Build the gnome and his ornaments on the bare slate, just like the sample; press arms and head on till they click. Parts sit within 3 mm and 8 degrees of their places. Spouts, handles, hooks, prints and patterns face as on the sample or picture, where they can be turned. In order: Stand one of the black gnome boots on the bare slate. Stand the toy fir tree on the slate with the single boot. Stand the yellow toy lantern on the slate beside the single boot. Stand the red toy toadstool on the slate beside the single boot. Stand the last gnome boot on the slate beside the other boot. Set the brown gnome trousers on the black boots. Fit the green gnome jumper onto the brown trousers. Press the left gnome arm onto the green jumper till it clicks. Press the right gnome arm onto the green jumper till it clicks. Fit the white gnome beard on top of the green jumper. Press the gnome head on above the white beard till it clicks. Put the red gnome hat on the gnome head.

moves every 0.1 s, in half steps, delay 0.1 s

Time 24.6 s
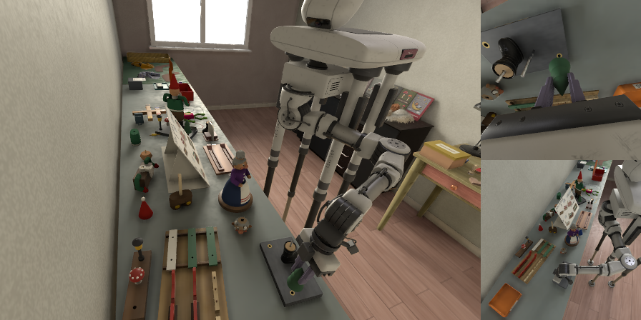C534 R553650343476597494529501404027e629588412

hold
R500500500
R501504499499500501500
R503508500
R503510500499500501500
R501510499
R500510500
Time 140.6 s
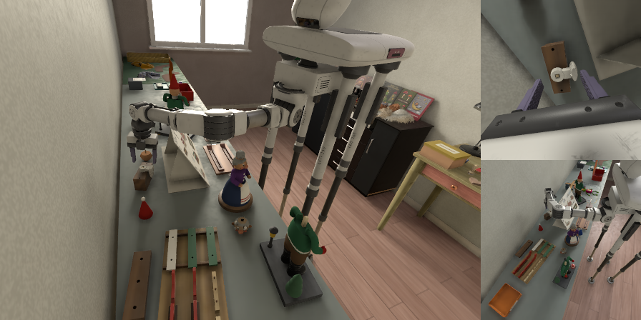C534 R411650462494600500599506510072e490577417

R503518497500506503500
R503530497499506501500
R501536499500506500500
R500532500500504500500
R501520499
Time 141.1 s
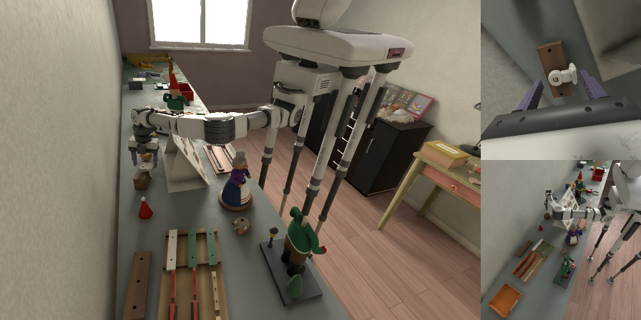C534 R411656462493600500600507506072e490580416

R500508500
R500502500
hold
R500500500500500500477
hold
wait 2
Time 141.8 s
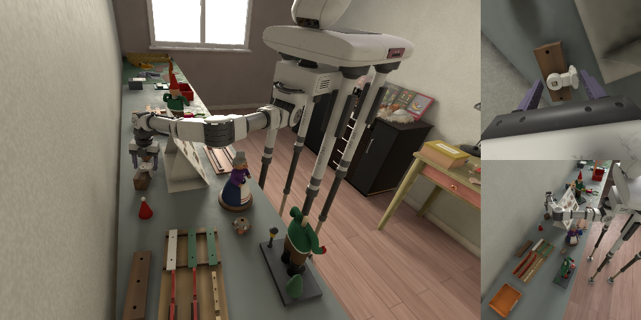C534 R411659462493600500600507505072e490582416

hold
hold
hold
R501498499501500493500
R503496500501500487500
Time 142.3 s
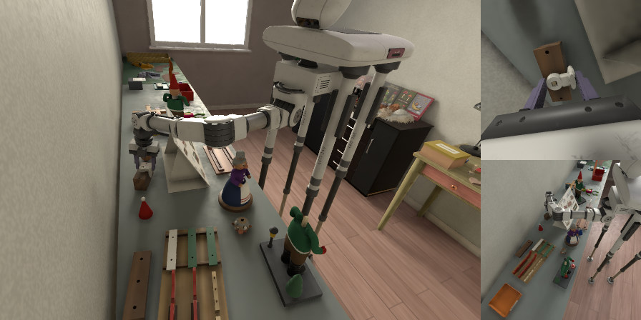C534 R411659462493600500600507505055e490582416

R501488501501500490500e488488513
R500478500
R500472500
R500474500
R500484500
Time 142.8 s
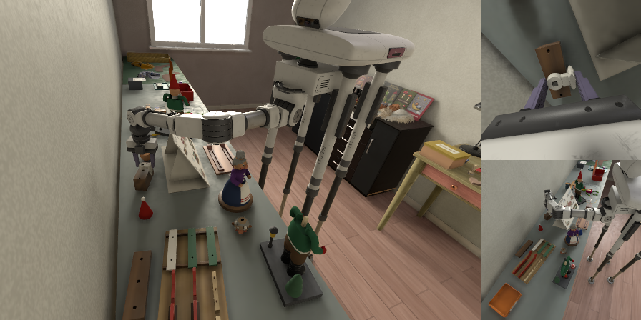C534 R411654462499600501600501505053e488579418

R500494500
hold
hold
R500486500
R500468497
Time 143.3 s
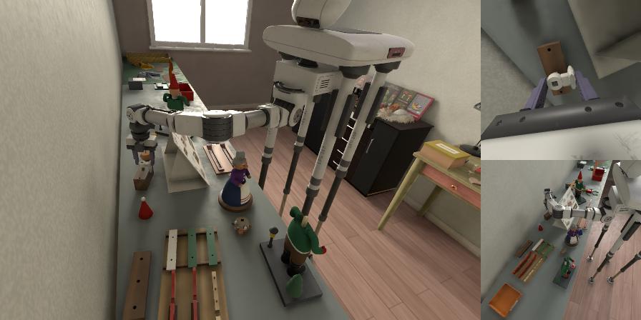C534 R411652462500600501600500505053e489578418

R502442489
R509422476e519456488
R521408454500498500500e536446476
R533406432500496500500e551448466
R545414413500496500500e566456455
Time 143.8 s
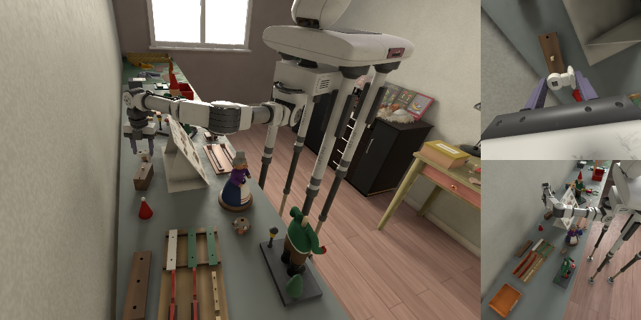C534 R414633454499600500600501506053e493569414

R557426403500496500500e577462452
R567438401500496497500e589468451
R575448401500496497500e590474456
R580456402500494500500e599478458
R586462405500494500500e602482464
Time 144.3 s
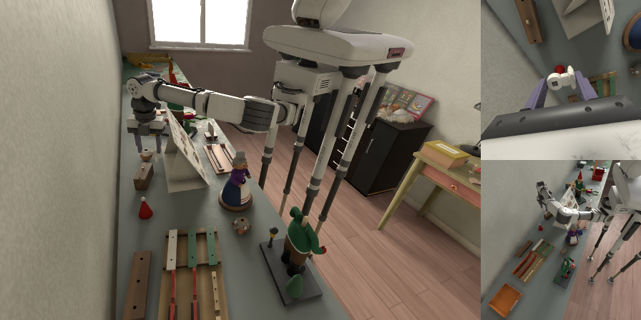C534 R432615428499600501599501510053e516559402

R591464407499494499500e604484471
R594468407e605488478
R599470411500496500500e608492483
R600472416501494499500e607494490
R603474418501494499500e605498496
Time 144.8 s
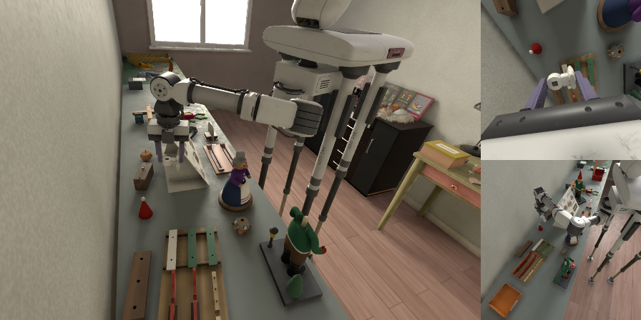C534 R455607406499600500599501514053e545556395

R606478421499494499500e603498503
R610480425499494499500e605500510
R613480428499494499500e602502516
R615482432500494500500e598506520
R616484436e593506526
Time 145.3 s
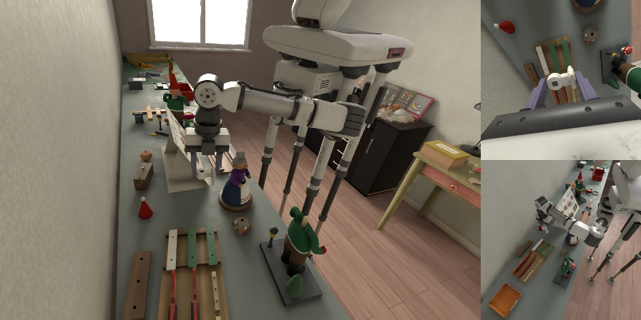C534 R488600384499600500598501521053e574556396

R619486439501496499500e590508532
R621488443500494497500e585508535
R624490449499494499500e584512539
R627494454500496500500e581516542
R630500460500496500500e577516547
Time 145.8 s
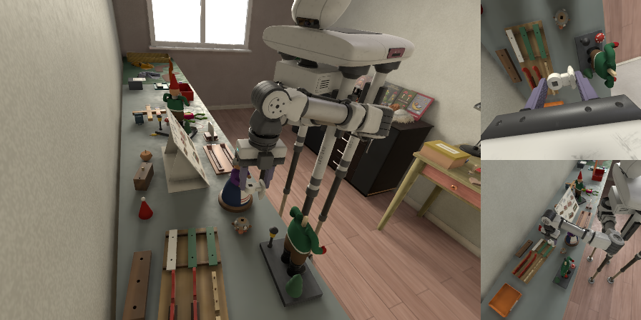C534 R521597369499600500597501525053e599558406

R627506465499496499500e571500555
R618516476e565490560
R601526485501498499500e556502552
R575536493e542518537
R549542497e532522527
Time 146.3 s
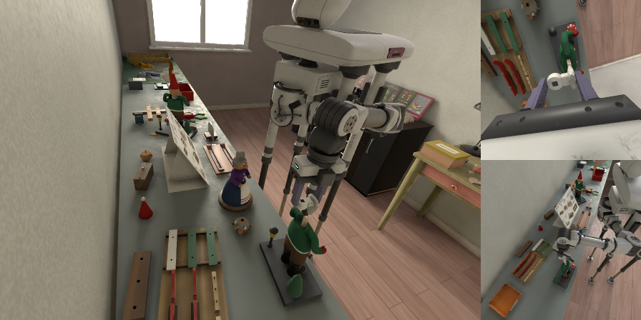C534 R553601362499600501596501527053e618560420

R525536499499500499500e519518515
R510524501
R501512501
hold
hold
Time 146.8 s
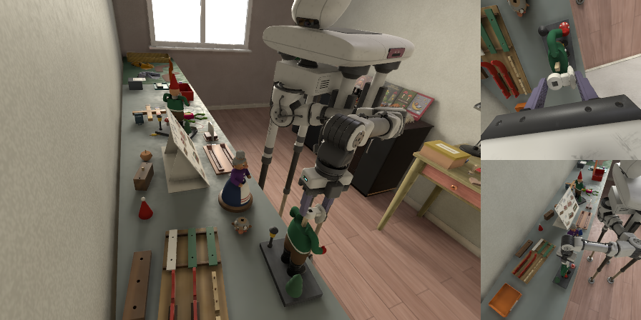C534 R558608362499600500596501527053e622564424

R500500500
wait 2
R500504506
R502506510
R503512514499498501500
R502518515
R500520508
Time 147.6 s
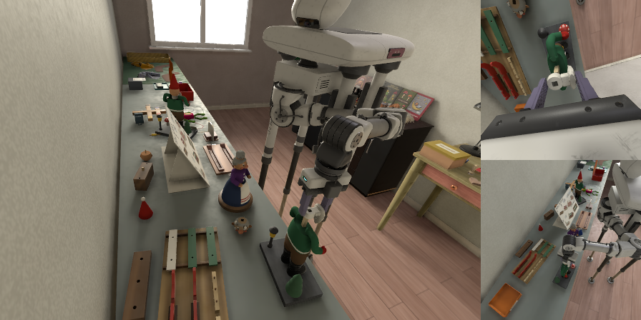C534 R558610365499600499596501528053e624565425

R500518503
R500514500
R501510499
R501506499
hold
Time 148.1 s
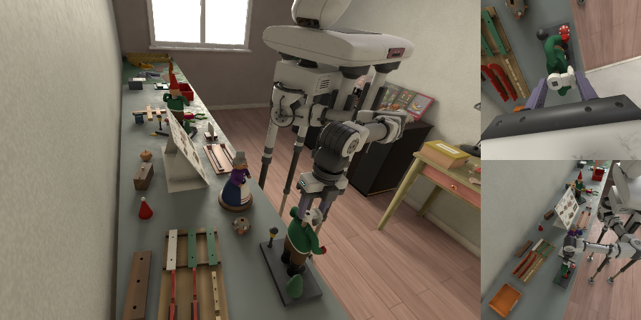C534 R558614366499600500596501528053e625568426

hold
R500508500
R500518500
R500528500
R500534500
R500528500e501510499
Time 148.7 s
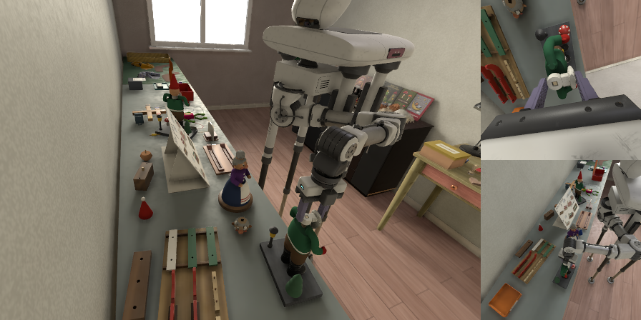C534 R558617366499600500596501528053e625570426

R500518500500500500520e501502501
hold
hold
R501502499
hold
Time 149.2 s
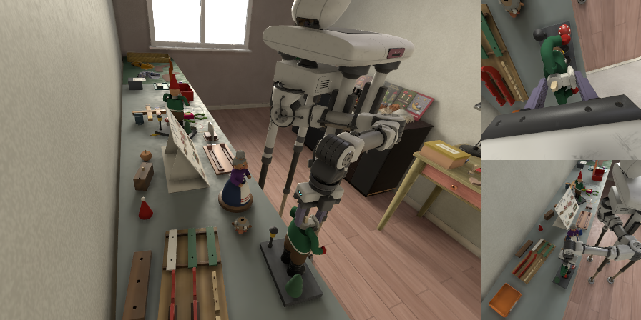C534 R558621366499600500596501528053e626571426

hold
hold
hold
R500488500
R500472500
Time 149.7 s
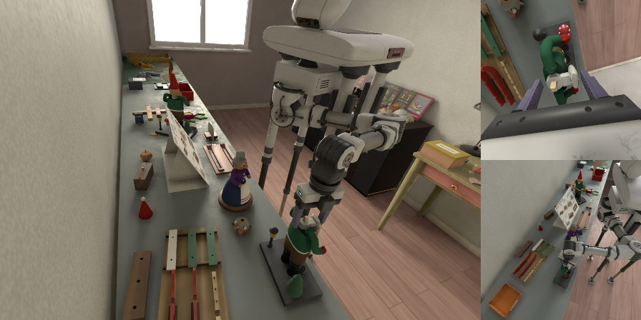C534 R558621366499600500596501528073e626572426

R497450500
R492434500
R465436500e475462483
R435448502500502500500e459458468
R403464508500504500500
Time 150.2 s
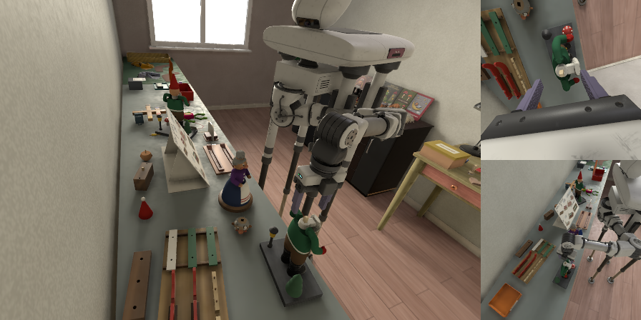C534 R553607366499600500596501528073e623565424

R383478514500506500500
R374490525500506500500
R374496533500506500500e423478448
R376502540501508501500e417480451
R376508546501508501500e418488454
